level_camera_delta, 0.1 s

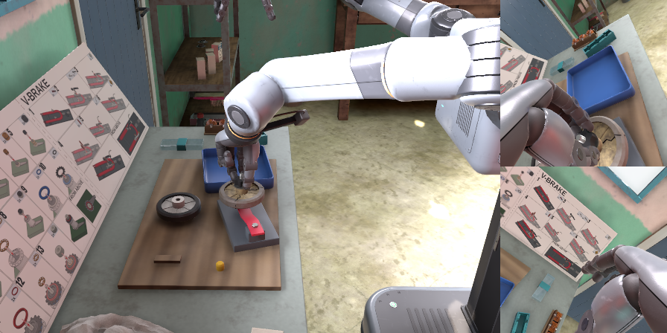R -14 249 1146, 0 100 0, -100 0 3, 96, tips 17 -13 122, 29 106 123, 6 107 125, -18 107 121. L -21 482 807, 1 100 -1, 37 -1 -93, 19, tips 17 -27 123, 25 -62 125, 6 -63 125, -13 -41 58. Camera 581, -1 49 87, 100 1 0

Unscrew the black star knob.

R499500500 L499500499500468502485t501489497i499507498m500508497r500499499
